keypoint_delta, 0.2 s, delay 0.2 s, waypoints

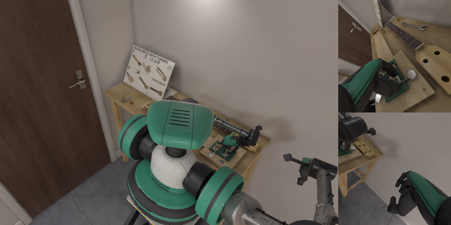R 536 821 544, 0 100 0, 50 0 87, 18, tips 17 24 106, 17 70 108, 7 43 74, -10 41 66, -21 39 59. L 335 990 833, 2 100 3, 70 0 -72, 22, tips 15 -28 124, 24 -66 125, 5 -65 125, -10 -43 56, -22 -42 51. Base. Camera 1890, 0 65 76, 100 0 0

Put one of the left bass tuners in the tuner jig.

R500500501499499495503500503t500500500i501500500m500500500r500500500l500500500 L500503500503500494495501502t500504500i500497500m500496500r500500500l501501501 B500500500
